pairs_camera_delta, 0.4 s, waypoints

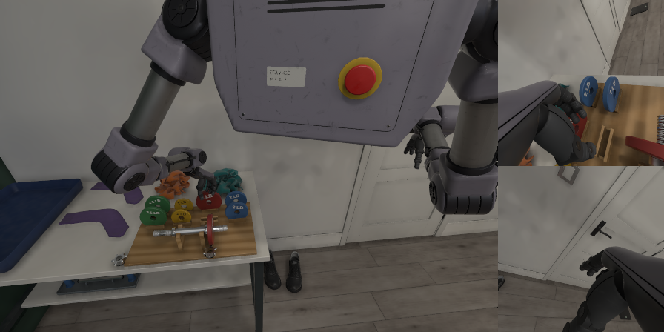R 625 -29 894, 2 86 51, 31 -49 82, 96, tips 15 -12 123, 26 105 124, 5 106 125, -16 106 122, -40 102 103. L -179 121 999, -3 92 40, -59 30 -75, 40, tips 15 -19 125, 23 -75 126, 5 -75 126, -13 -75 122, -34 -75 110. Base. Camera 1590, -2 -86 -51

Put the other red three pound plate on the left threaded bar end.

R: position x=+0 y=+0 z=+0 | L: position x=-10 y=-28 z=+48 rotation rx=-2.2 ry=-22.3 rz=-11.4 grip=+1 thumb thumb_x=+0 thumb_y=+0 thumb_z=+0 index index_x=+0 index_y=+0 index_z=+0 middle middle_x=+0 middle_y=+0 middle_z=+0 ring ring_x=+0 ring_y=+1 ring_z=+0 little little_x=+0 little_y=+0 little_z=+0 | base forward=+0 left=+0 turn_left=+0.0
